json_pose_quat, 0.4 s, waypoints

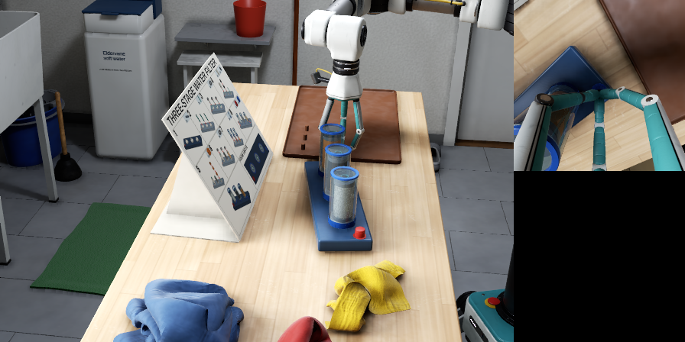R 542 -87 880, 0 0 -100, -98 -18 0, 0, tips 0 -6 200, 5 3 200, -4 2 200. Base. Camera 1021 1438 1642, -16 -88 -46, -98 18 0
{"arm": {"position": [0.542, -0.087, 0.880], "rotation": [0.002, -0.767, 0.642, 0.001], "gripper": 0.000, "thumb": [0.000, -0.006, 0.200], "index": [0.005, 0.003, 0.200], "middle": [-0.004, 0.002, 0.200]}, "base": [0.000, 0.000, 0.000]}

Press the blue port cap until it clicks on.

{"arm": {"position": [0.541, -0.087, 0.866], "rotation": [-0.002, -0.767, 0.642, -0.001], "gripper": 0.001, "thumb": [0.000, -0.001, 0.198], "index": [-0.002, -0.001, 0.198], "middle": [0.003, -0.002, 0.198]}, "base": [0.000, 0.001, 0.000]}
